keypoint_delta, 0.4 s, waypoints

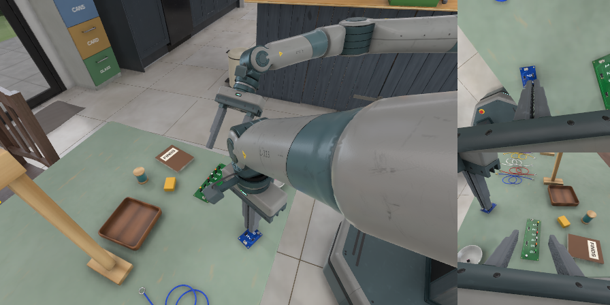R -41 452 467, -39 66 -64, -85 0 52, 66. L 29 511 270, 0 100 0, -67 0 74, 3. Camera 544, -3 71 71, 100 5 0

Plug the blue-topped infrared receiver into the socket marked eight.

R500500500 L500506500503501497497501503
